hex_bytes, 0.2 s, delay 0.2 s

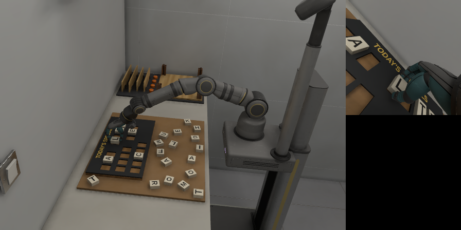R -219 890 1224, 0 100 0, -100 0 6, 34, tips 13 14 104, 18 60 105, 3 60 105. Base. Camera 939, 3 52 86, 100 -6 0

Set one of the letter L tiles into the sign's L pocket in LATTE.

7FB7FC8378007FF7E6C24800800800800800800800800800800800800
